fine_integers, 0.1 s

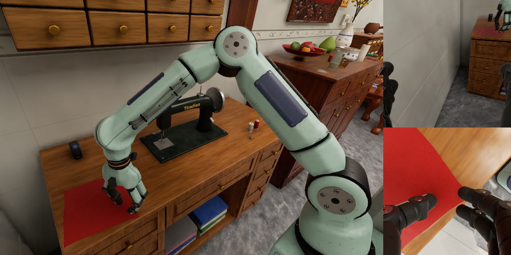R 432 -630 811, 0 0 -100, -57 82 0, 29, tips 0 -26 177, 15 25 178, -15 25 178. L 567 61 959, 35 -89 -31, -93 -36 -1, 152, tips 0 92 177, 15 -91 178, -15 -91 178. Camera 551 -203 1385, -55 -63 -54, -78 61 8
43231,-63040,81063,9460,-29953,8,2884,0,-2633,17678,1517,2502,17803,-1517,2499,17802,56726,6122,95919,17380,-12024,12769,15230,0,9206,17655,1517,-9065,17799,-1517,-9065,17799

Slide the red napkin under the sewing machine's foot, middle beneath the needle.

43476,-63429,80745,9468,-29952,19,2893,0,-2688,17655,1517,2462,17811,-1517,2462,17811,56724,6120,95938,17377,-12022,12769,15230,0,9206,17655,1517,-9065,17799,-1517,-9065,17799
